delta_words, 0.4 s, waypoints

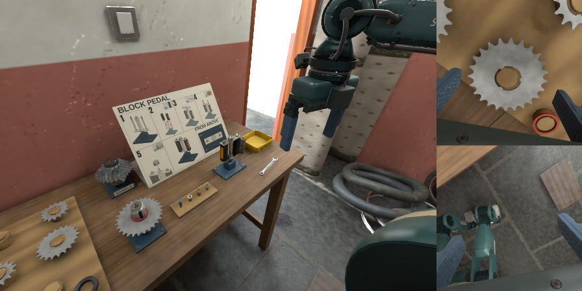R 187 205 332, 0 100 0, 91 0 41, 110. L -571 441 97, 0 100 1, 95 0 -32, 110. Base. Camera 509, 0 56 83, 100 0 0

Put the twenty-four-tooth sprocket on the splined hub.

R right 0 L down 6 cw 2 B500500500
